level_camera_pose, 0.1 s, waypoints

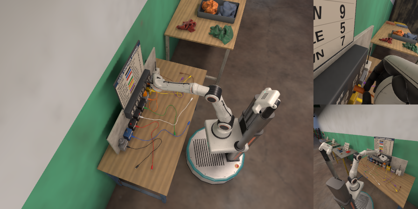R -136 1576 1109, -39 91 12, 30 0 95, 0, tips 21 56 153, 26 78 157, 9 61 98, -14 58 87, -30 57 79. Base. Camera 1819, -5 87 50, 100 5 0
R466894527461591512530500595000t500500500i500500500m500500500r500500500l500500500 B500500500

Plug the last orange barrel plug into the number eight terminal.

R466894527462592512529500596000t504505498i502491496r500500499l501500499
